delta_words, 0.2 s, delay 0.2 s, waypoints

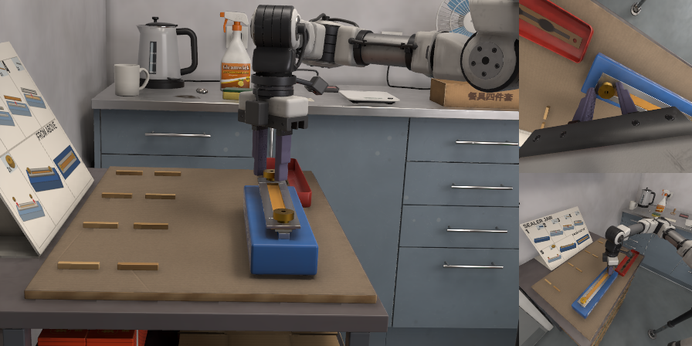R 27 257 1108, 1 100 0, 69 -1 -73, 37. Base. Camera 349, 1 23 97, 100 -4 0

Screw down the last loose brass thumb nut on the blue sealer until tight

R right 0 ccw 1 B500500500
